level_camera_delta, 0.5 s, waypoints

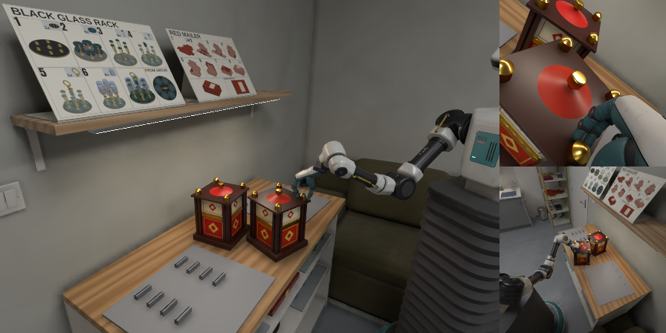R 219 486 1036, 1 100 0, -80 1 61, 29, tips 15 25 125, 24 68 125, 6 69 125, -10 40 63, -21 39 57. Base. Camera 724, 0 33 94, 100 0 0

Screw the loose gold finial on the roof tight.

R500500500500371500500t500500500i500500500m500499500r500500503l501499502 B500500500
